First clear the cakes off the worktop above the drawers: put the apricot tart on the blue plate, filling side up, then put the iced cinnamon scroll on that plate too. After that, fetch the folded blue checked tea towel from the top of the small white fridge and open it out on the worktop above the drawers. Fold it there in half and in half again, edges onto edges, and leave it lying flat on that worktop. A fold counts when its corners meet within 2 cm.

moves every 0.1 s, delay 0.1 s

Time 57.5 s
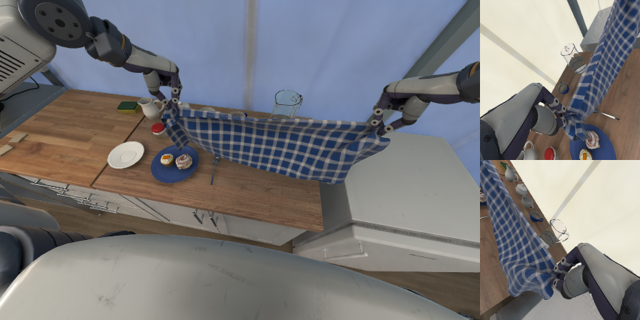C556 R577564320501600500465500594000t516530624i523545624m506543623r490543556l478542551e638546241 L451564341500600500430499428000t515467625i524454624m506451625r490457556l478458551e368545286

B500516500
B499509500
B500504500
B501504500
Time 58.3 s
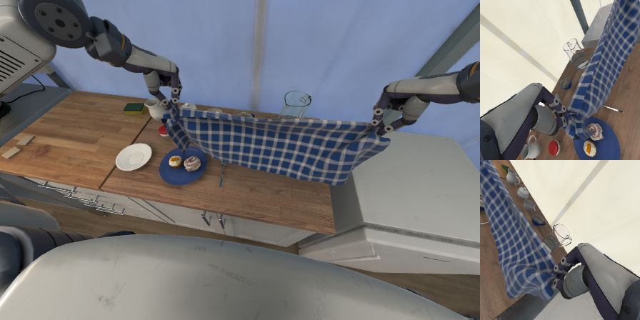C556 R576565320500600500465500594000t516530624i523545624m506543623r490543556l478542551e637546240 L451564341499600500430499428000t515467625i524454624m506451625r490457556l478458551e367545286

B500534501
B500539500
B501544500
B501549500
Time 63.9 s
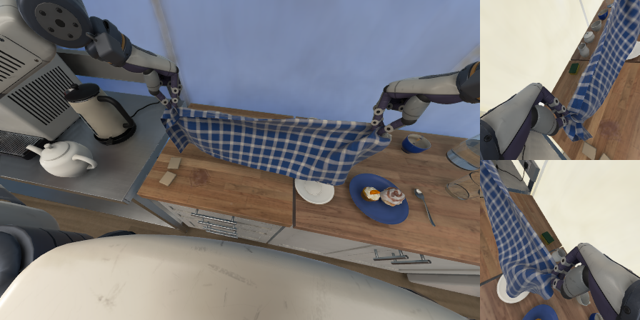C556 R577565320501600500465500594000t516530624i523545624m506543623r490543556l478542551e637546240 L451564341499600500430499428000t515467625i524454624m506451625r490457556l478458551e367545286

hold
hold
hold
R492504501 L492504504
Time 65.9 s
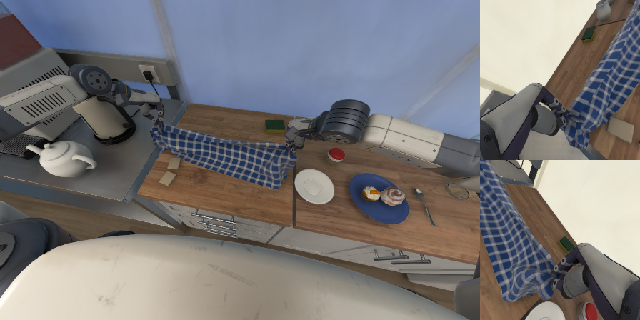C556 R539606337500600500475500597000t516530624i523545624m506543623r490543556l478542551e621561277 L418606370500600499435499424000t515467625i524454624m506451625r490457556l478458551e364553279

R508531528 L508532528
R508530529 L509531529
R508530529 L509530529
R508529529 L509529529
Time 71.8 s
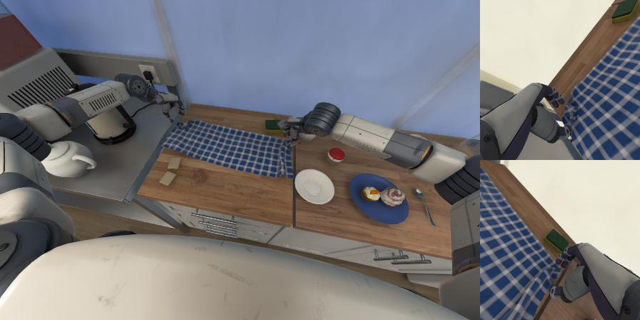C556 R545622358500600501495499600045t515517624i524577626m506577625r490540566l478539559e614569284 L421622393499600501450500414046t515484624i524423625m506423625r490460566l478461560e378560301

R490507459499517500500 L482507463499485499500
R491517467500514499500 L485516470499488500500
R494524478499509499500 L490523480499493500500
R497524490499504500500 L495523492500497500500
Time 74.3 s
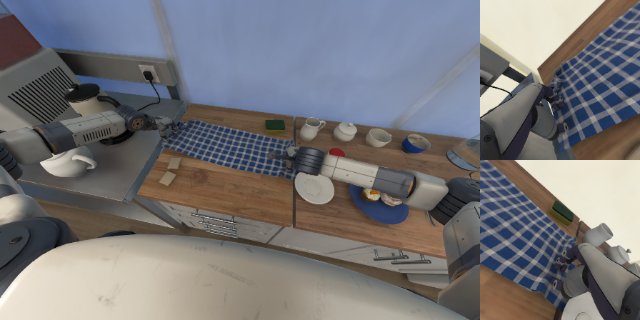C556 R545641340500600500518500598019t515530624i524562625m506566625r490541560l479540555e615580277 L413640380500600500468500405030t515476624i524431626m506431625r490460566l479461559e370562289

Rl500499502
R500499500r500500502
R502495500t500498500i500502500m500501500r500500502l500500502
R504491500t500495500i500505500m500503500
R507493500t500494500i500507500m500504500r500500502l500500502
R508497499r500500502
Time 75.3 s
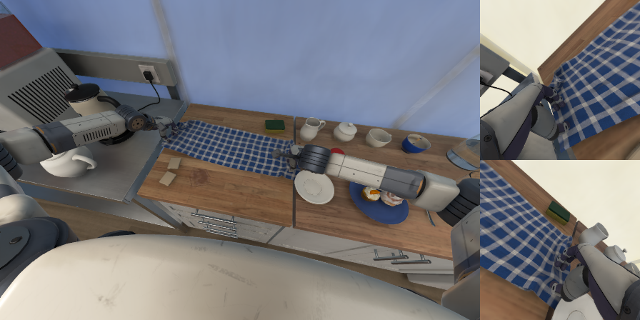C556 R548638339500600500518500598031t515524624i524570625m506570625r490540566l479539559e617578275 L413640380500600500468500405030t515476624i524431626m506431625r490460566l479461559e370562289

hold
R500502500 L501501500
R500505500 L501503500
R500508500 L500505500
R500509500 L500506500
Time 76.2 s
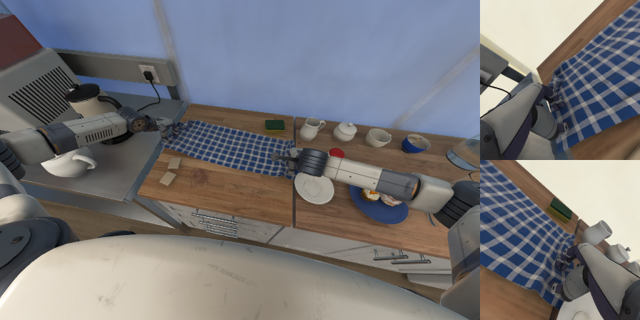C556 R548642340500600500518500598030t515524624i524569625m506569625r490540566l479539560e616580275 L414642380500600501468501405030t515476624i523431626m506431625r490460566l479461559e370562290

R500506500r500500497 L499506500
Rt501501500i500499500r500500497l501500498
Rt500499501i500500501m500500501l500500498 Lm500499500
R500504500t500498501i500501501m500501501r499500497l500501498 Lt501500500
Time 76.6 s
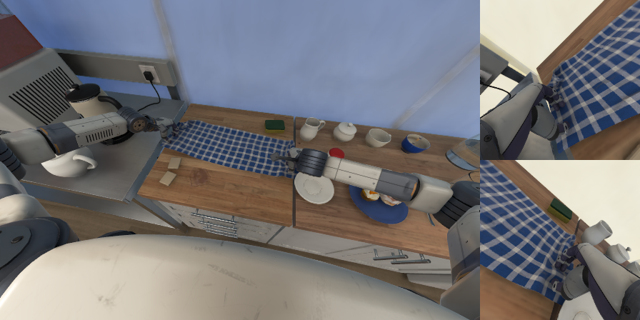C556 R548642340499600501518499598023t515529623i523567624m506567624r491540562l479539556e616580276 L414642380500600501468501405030t515476624i523430625m506431625r490460566l479461559e370563290

Rt500497501r499501499
Rt500498501i500500501m500500501l500500501 L500505500i500499501
Rr500500502 Lt501496499i500500501m500501500
R501505500t500498501l500499502 Lt501492499i500502500m500503500r500500497l500500497
Ri501500500m500499500r500500502 Lt501491498i500503499m500504499l501500497
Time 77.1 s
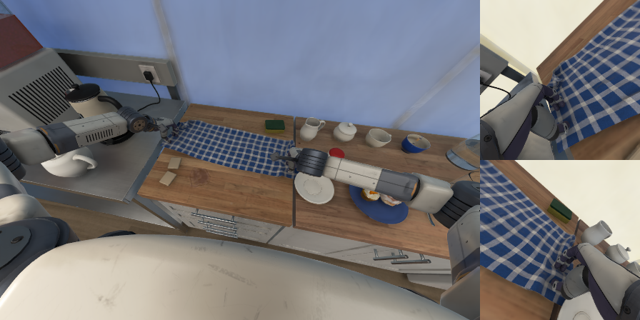C556 R548642340500600501518499598023t515529624i523566625m506566625r490541562l478540556e616580276 L414642380500600500468500405029t515474624i523431625m506431625r490460566l479461559e370563290

Ri501500500r500500502l501500502 Lt501494499r500500497
Rt500499500 Lt500498500m500502500r500500497l501499498
Lt500501501i500500501m500500501l500500498
Rr500500501l500500501 Lt500502501i500499501r500499498l500500498
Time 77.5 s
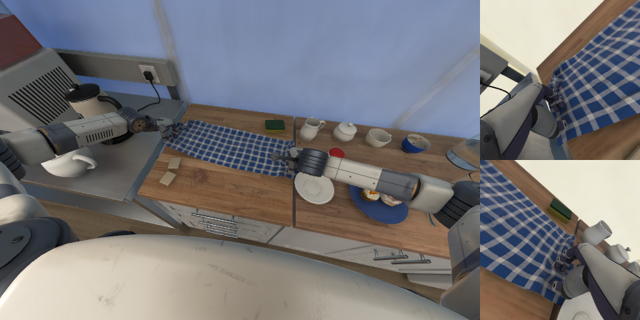C556 R548642340500600501518499598022t515528624i524565625m506566625r490541564l479539558e616580275 L414642380500600501468501405020t516468623i523433624m506434624r490460562l479460556e370563290

Ll500500499
Li501500500r500499500
Rt500505499i499497499m500497499 Lt500496499i500503499m500503499r500500501l500500501
R500505499t501516496i499492498m500492497r500500498l500500498 L499505500t501485496i499508498m500508497
Rt503526491i498487496m500487495r500500497 Lt502475490i498513496m499513495r500499499l500499499
Rt503527489i498486495m499487495l501501497 L499505500t503475489i498513496m499512495r500500497l500499498
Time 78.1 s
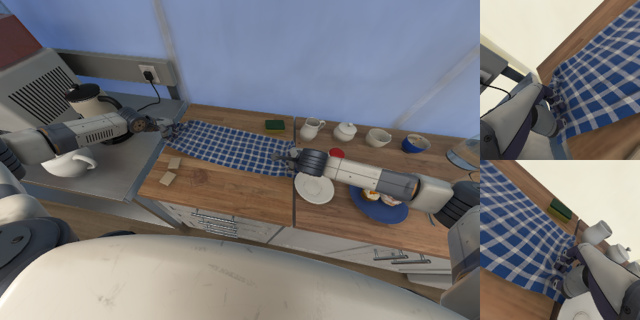C556 R548642340500600501518499598012t515535622i523562624m506561623r490541564l478539558e616580275 L414642380500600501468501405009t516462622i523437624m506439623r490459561l479460555e370563290

Rt503522491i498487496m499490496r500500497 Lt502483492i499510497m500509497
Ri499490497m499491497r500500497l501501498 Li499510497r499499497l500499498
Rt503518492i499489497m500490496l500500498 Lt502485493i499511497m500507498l500499498
Rt503519491i499488496m500489495r500501497l500500498 Lt502484493i499513497m499509497r500499498
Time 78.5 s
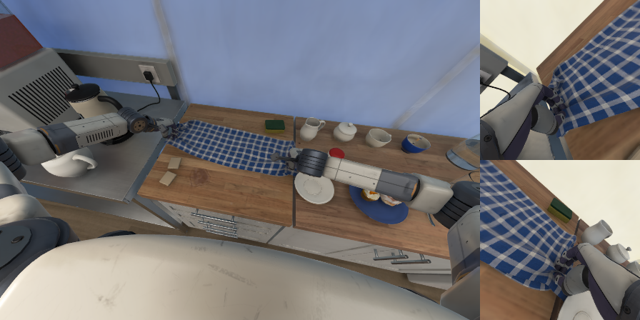C556 R548643340500600501518500598000t515543621i523558624m506558623r490541560l479540555e616580275 L414642380500600501468501405000t517454619i523439624m506444622r490458558l478459553e370563290

Rt503520491i498487496m500488495l500500498 Lt502483492i498513496r500499498
Rm499488495r500501498l500501498 Lt502482492i498513496m499510496l500500499
R500503500t503521490r500501498l500501498 L499504499t502481491i498514495
R500497501t503522490i498486495m498487494 L499498500m500510495
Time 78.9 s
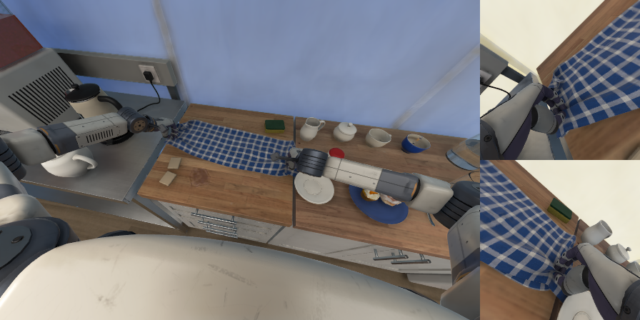C556 R548642340500600501518499598000t516542621i523557624m507557624r490541558l478541553e616580275 L414642380500600501468501405000t516455620i523440624m505445623r490457556l478458551e370563290

R500490502l500501499 L499491501t502480490
R501481503t503523489r499501499 L500481503i497514495m500511495
R501473504t503524489i497485494m500487494 L500474504
R501471504 L501471504t502480490
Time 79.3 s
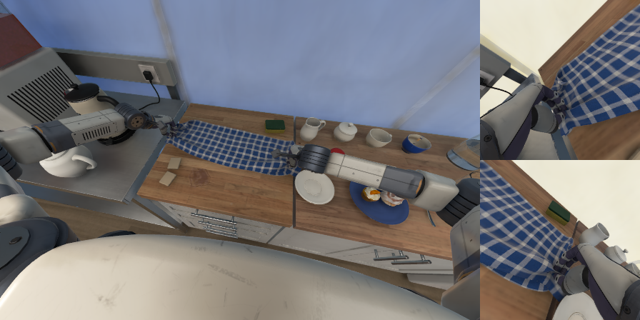C556 R548637340500600500518500598000t515542622i523557625m505556624r490542556l478542551e617578275 L414637380500600500468500405000t516454620i524442624m506446623r490457556l478458551e370561289

R501473503 L500473504i497514495
R501477503t504525488i498484493m500486493 L500477504
R501483503 L500484502t503479489m500512494
R500491501 L501491501i498515494
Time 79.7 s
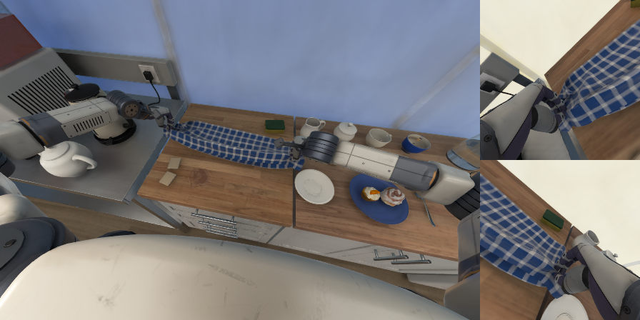C556 R549627341500600500518500598000t516542622i522557625m507556624r490543556l478542551e618573277 L414628382500600500468500405000t516454621i523442625m505446623r490457556l478458551e369559288

Ri498483493
L500500500t502478489
Lt502478489
hold
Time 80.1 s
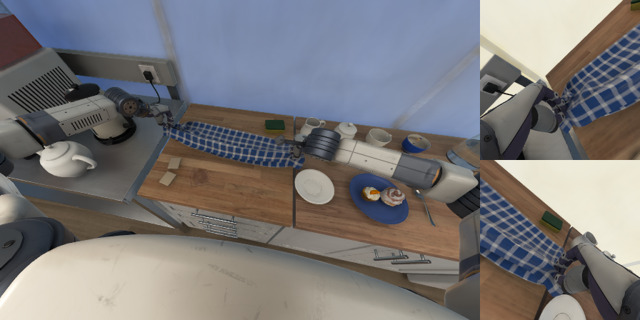C556 R549626342500600500518500598000t516542622i524557625m508556625r490543556l478542551e618572277 L414626382500600500468500405000t517454621i524443625m507446624r490457556l478458551e369558288

hold
Lm498513493
Lt502478488
hold
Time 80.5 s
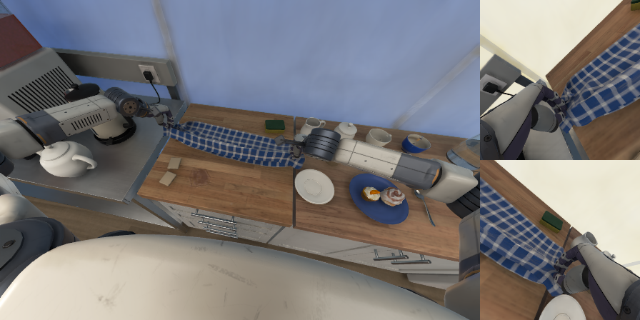C556 R549626342500600500518500598000t516542622i524557625m508556625r490543556l478542551e618572277 L414626382500600500468500405000t517454621i524443625m507446624r490457556l478458551e369558288

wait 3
R497492497 L496492495500499500500
R494483494 L493483490
R489471490 L488471484499498500500
R487465487 L485465479499497500500
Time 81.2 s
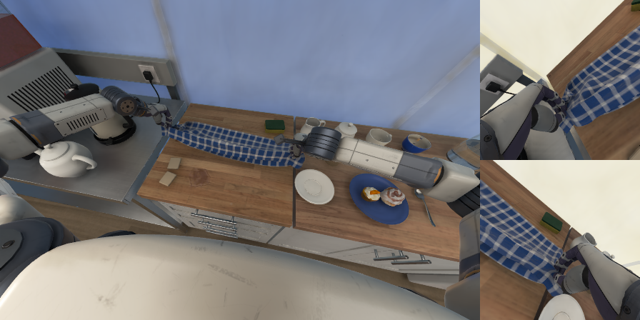C556 R548624341500600500518500598000t516542622i524557625m508556625r490543556l478542551e618571277 L413624381500600500468500405000t517454621i525443625m508446624r490457556l478458551e367557286

R485461486500500499500 L483461477
R486460485499500499500 L483461476500497500500
R488462485 L486461477
R492467488 L490467479499499500500
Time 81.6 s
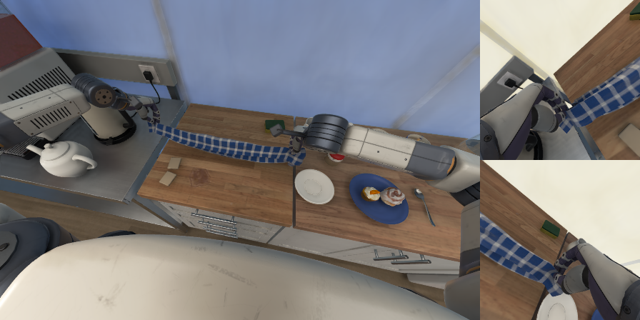C556 R542608335500600500518500598000t516542622i524557625m508556625r490543556l478542551e616566282 L407609372500600500472500404000t517454621i525443625m508446624r490457556l478458551e362552276

R496483496500498500500 L495482487
R500502504500497500500 L499503498
R504520514499495500500 L502520510
R505530521499495500500 L505529520
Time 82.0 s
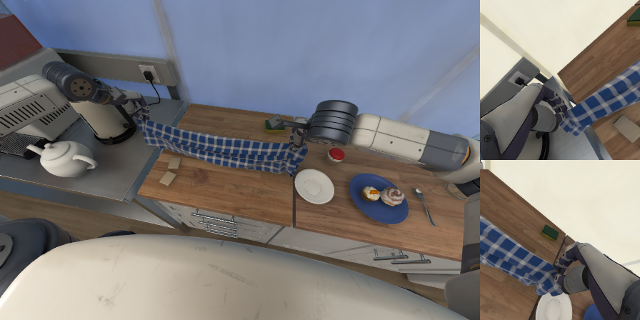C556 R540600333501600500517500599000t517542622i524557625m508556625r490543556l478542551e616562284 L404600366500600499473499404000t517454621i525443625m508446624r490457556l478458551e360550270

R506532526500494500500 L507532527
R507531528500494500500 L507532530
R508529530501494500500 L507530531e514508531
R508529530501494501500 L507529532e516508531
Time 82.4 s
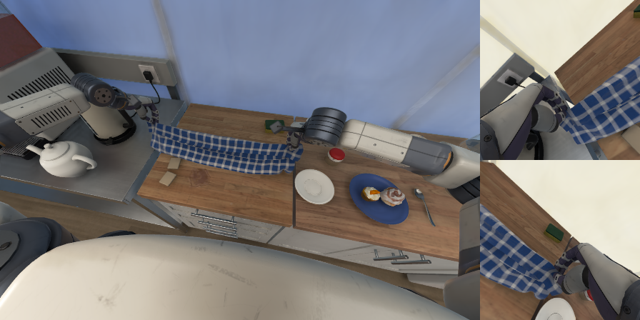C556 R542612342501600499509501600000t517542622i524557625m508556625r490543556l478542551e616566282 L406613375500600499473499404000t517454621i525443625m508446624r490457556l478458551e364554279

R507528530501494501500 L508527532e518512531
R507527528500494500500 L508527530e518514527
R506525527500494500500 L507525528
R506523524501495500500 L506522527
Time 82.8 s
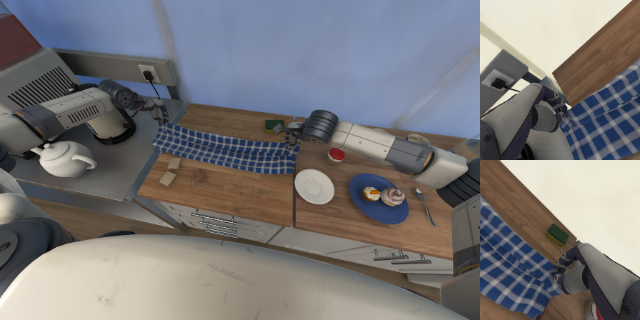C556 R545624354501600499501501600000t517542622i524557625m508556625r490543556l478542551e614570283 L409624388500600498473498404000t517454621i525443625m508446624r490457556l478458551e370558291

R505521522501495500500 L506521525
R505519520501495500500 L506519523
R505518520501495500500 L505518522
R504517518500496500500 L504517520
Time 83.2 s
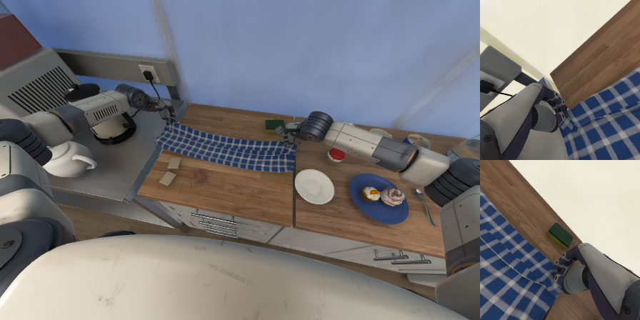C556 R547631362501600499494501600000t517542622i524557625m508556625r490543556l478542551e611573284 L411632397500600498473498404000t517454621i525443625m508446624r490457556l478458551e378563301

R504515516500496500500 L504515518
R503512513 L504512515
R502507507501498500500 L503507509
hold
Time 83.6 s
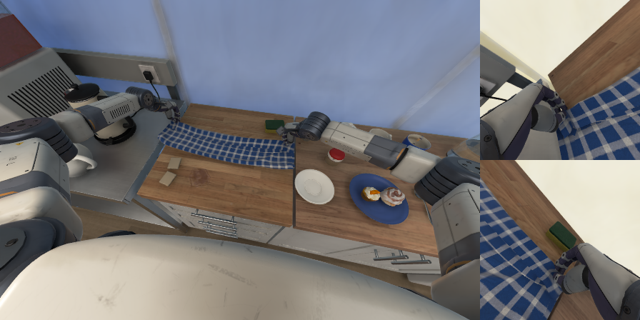C556 R549638369501600499488501599000t517542622i524557625m508556625r490543556l478542551e609575286 L413638405500600499473499404000t517454621i525443625m508446624r490457556l478458551e385567307

R501500500
hold
L499500500
hold
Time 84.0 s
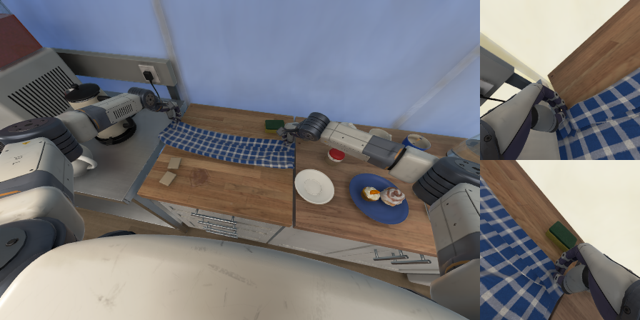C556 R549639370501600500487500599000t517542622i524557625m508556625r490543556l478542551e608575287 L413639406500600499473499404000t517454621i525443625m508446624r490457556l478458551e386568308

Lt502478489
Rt501515493i498492496m498494496r500499502l500499501 Lt500489495i497507497m498505497r500501502l501500501
Rt499494500i499507499m498508499r500498506l501498505 Lt498511501i499493499m499491500r500502507l501501503
Rt498479502i500515500m499518500 Lt498526503i499484500m499483501r500502506l501503506
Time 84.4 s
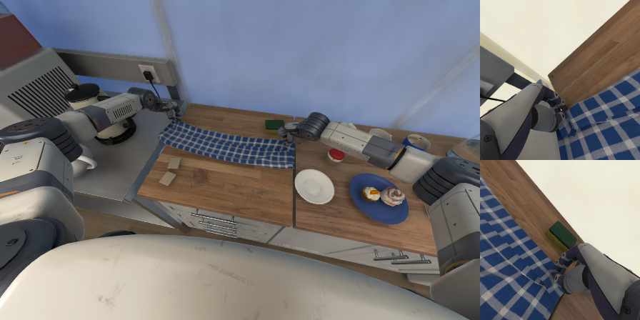C556 R549639370501600500487500599000t516542622i524557625m507556625r490542557l478541551e608575287 L413639406500600499473499404000t517454621i524442625m507445624r490458557l478458551e386568308

Rt499474503i500518501m500519501 Lt498530503i500482500m500480501l501502507
Rt499480502r500500502l500500502 Lt499522502i500487501r500500502l500501505
Rt500492500i500506500m500505500r500500502l500500502 Lt500508500i500495500r500500502
Ri500501500m500501500 Lr500500502
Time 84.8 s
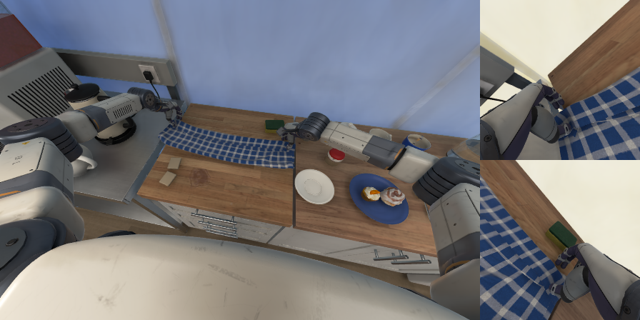C556 R549639370501600500487500599040t515520624i524574626m507575625r490541562l478540556e608575286 L413639406500600499473499404040t515480624i523425625m507426625r490460562l479461558e386568307

Rr500500502l500500502 Li500501500r500500502l500500501
Rr500500502 Lr500500502
hold
Rr500500502
Rl501499501
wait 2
R500498500 L500498500
R500496500 L500496500
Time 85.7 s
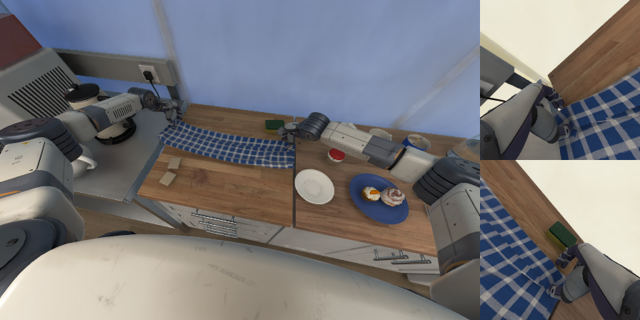C556 R549639370501600500487500599043t515518624i524575626m507576625r490541566l479539560e608575287 L413639406500600499473499404042t515482624i523425625m507424625r490460566l478461560e386568307

R500493500 L500493500
R500491500 L500491500
R500484500 L500484500
R500477499 L500477500
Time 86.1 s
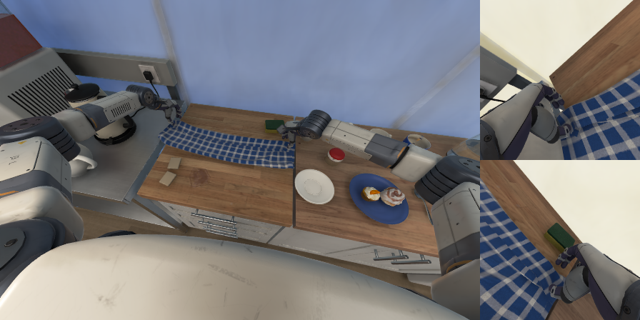C556 R549636370501600500487500599043t515518624i524575626m507576625r490541566l479539560e609574287 L413636406500600499473499404042t515482624i523425625m507424625r490460566l478461560e386567307

R499468497500501500500 L500468497e491484496
R498466494500503500500 L500467492e488482493
R496475487500507501500 L499476483500501500500
R495490479500510500500 L499490474500503500500
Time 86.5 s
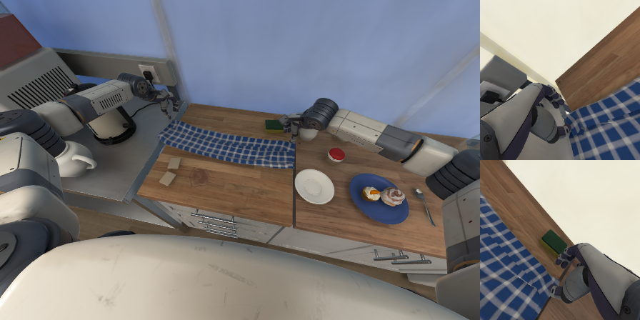C556 R548624369501600500490500600043t515518624i524575626m507576625r490541566l479539560e611569287 L413624404500600499473499404042t515482624i523425625m507424625r490460566l478461560e382561305

R494503474499512500500 L499502470500504500500
R493508474500512500500 L499508469500504500500
R493511474500512500500 L499511469499503500500
R494511475500511500500 L499511470499503500500
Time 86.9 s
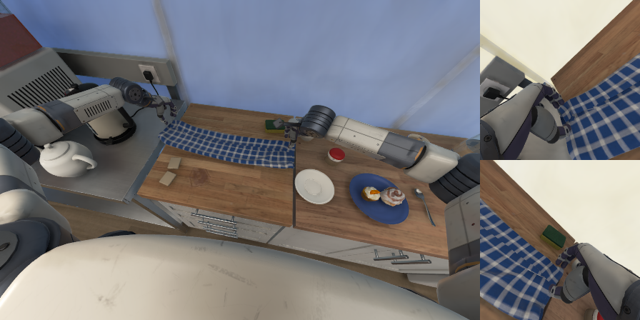C556 R546625359500600500506500600043t515518624i524575626m507576625r490541566l479539560e612570285 L413625393499600500468499405042t515482624i523425625m507424625r490460566l478461560e375559297

R495509479499510500500 L499508475500503499500
R497507485499507500500 L499507481
R498504492500504500500 L500504490
R499502497
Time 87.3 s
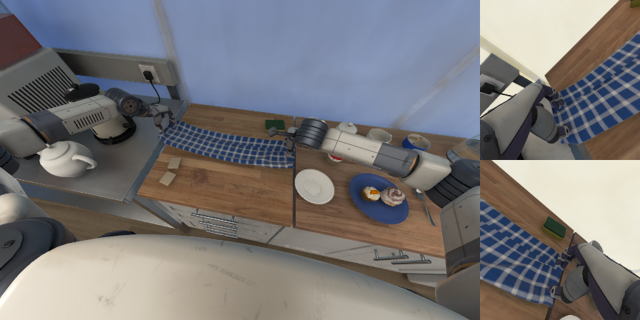C556 R545628351500600500518500598043t515518624i524575626m507576625r490541566l479539560e612573284 L413628384500600500465500406042t515482624i523425625m507424625r490460566l478461560e370559290

hold
hold
hold
R500501500t500504501i500494500m500496501 L500501500t500496500i500504500m500505500
R500505501 L500505501
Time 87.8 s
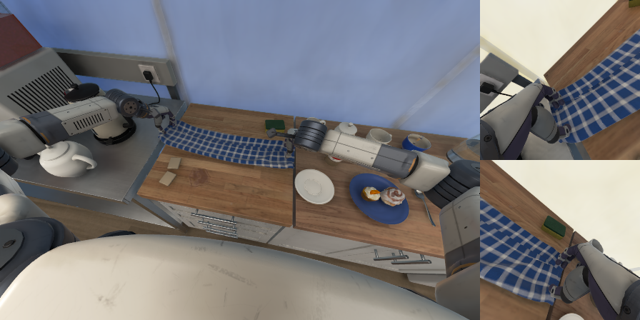C556 R544628351500600500519500598043t515518624i524575626m507576625r490541566l479539560e612574284 L413628383500600499465499406042t515482624i523425625m507424625r490460566l478461560e369559289

R500511501t500504500m500495500 L500511501i500504500
R499516501m500498499 L500516501t500497500i500503500m500503500
R499520500t500509498i500495499m500495498r500500498l500500499 L501519501i500501500m500501500
R499522500t500503500i500498500m500498500r500499500l501500500 L501520501t500490498i500505499m499505499r500500498l501500498
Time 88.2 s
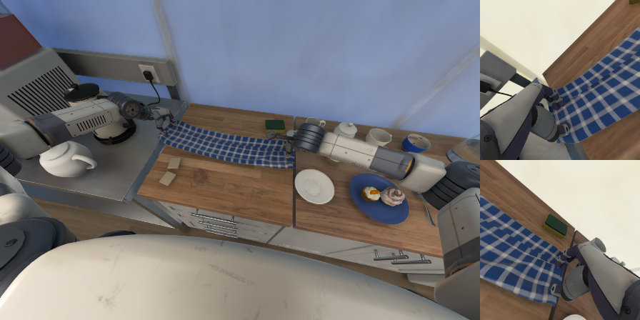C556 R544632351500600500519500598033t515522624i524569626m506571625r490541566l479539560e611575283 L413632383500600499465499406034t515478624i523430625m507429625r490460566l478461560e370560290

R499522500t500507499i500496499m500496499r500500498l500500498 L501519501t500499500i500501500m500501500r500500501l501500500
R500517501t500497501i500503500m500501501r500500501l500500501 L500516501t500492499i500505499m500505499r500500499l501500499
R500513500 L500513500t500504502i500498501m500498501r500500501l500500501
R500508500 L500508500t500503501r500500501
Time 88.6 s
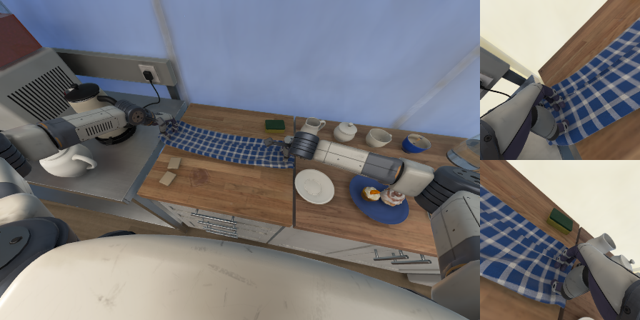C556 R544640351500600500519500598024t515528624i524566625m506568624r490540565l479539558e610579283 L413639384500600499465499406025t515473623i523433625m506433625r490460565l479461559e372563292

R500505500 L500505500
R500504500 L500504500
R500504500 L500504500
R500505500499500500500 L500505500
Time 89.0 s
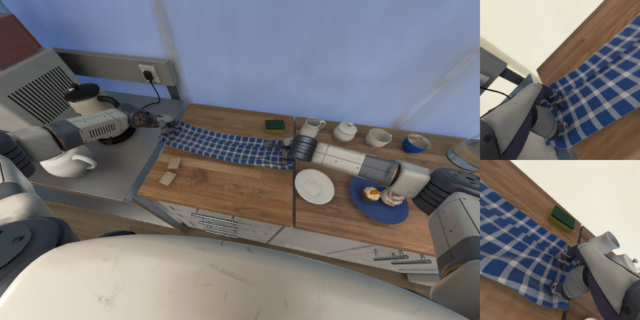C556 R544642351500600500519500598030t515524624i524569625m506569625r490540566l478539560e610580283 L413642384500600499465499406029t515475624i523431626m506431625r490460566l479461560e372564292

hold
R500504500 Lt500501500
Li501499500
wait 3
Rt499499500i500499501 Lt499501501m501499500
Li500498500
Rt500505500i500495500m500496500 Lt500496500i500504500m500504500
Ri500494500 Lt500495500
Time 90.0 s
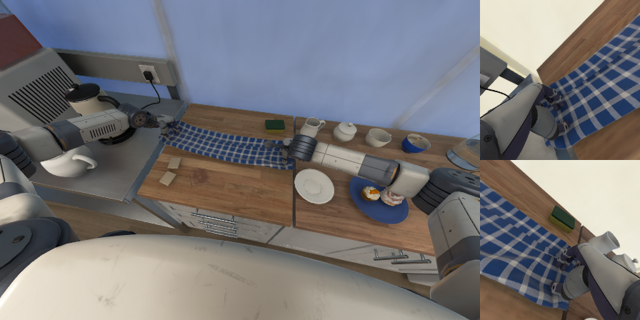C556 R544642352500600500519500598030t515524624i524569626m506569625r490540566l478539560e609580284 L413642385500600500465500406029t515475624i524431625m507431625r490460566l479461560e372564293

Ri500493500m500495500 Lt500495500m500505500
Rt500505500i500494500m500495500 Lt500495500i500505500m500505500
Rt500505500i500493499m500495500 Lt500495500i500505500m500505500
Rt500505500i500493499m500495500 Lt500495500i500505500m500505500
